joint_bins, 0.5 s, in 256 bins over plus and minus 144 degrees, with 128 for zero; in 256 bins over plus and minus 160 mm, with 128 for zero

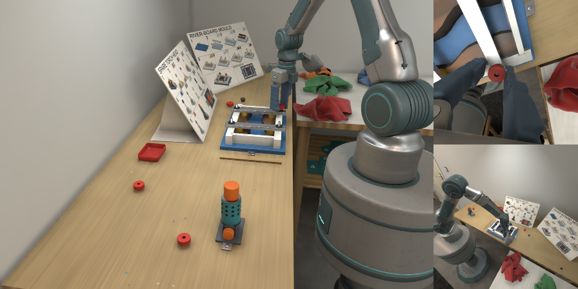R joints 62 32 109 0 39 158, 271 -456 79, 0 0 -100, -65 -76 0, 38. Torso joints 165. Base. Camera 355 831 598, 12 -87 -48, -99 -13 0

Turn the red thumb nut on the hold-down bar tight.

127 129 126 128 129 72 108 128 128 128 128
